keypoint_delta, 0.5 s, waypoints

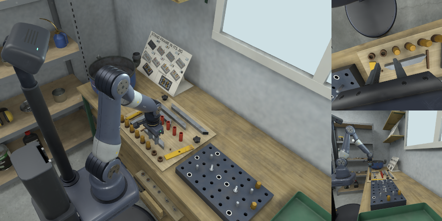R -56 1055 908, 1 100 0, -64 1 77, 38. Base. Camera 1169, 0 68 73, 100 -1 0

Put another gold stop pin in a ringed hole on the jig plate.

R468522524499500501499499501 B500500500
